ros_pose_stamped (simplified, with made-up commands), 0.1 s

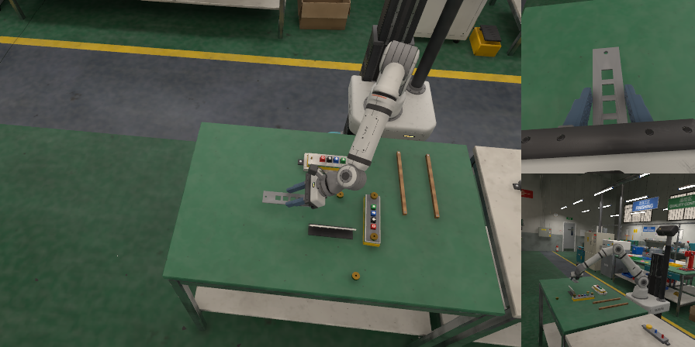R 618 -365 100, 1 -77 -64, -100 -1 -1, 43. Base. Camera 1262 -396 1206, -55 -6 -83, -11 99 0
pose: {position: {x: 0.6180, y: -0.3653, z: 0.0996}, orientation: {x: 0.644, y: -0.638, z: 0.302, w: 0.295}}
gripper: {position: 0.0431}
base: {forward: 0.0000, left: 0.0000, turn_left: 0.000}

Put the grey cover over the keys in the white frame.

pose: {position: {x: 0.5756, y: -0.3359, z: 0.0994}, orientation: {x: 0.643, y: -0.640, z: 0.299, w: 0.296}}
gripper: {position: 0.0336}
base: {forward: 0.0002, left: 0.0000, turn_left: 0.000}
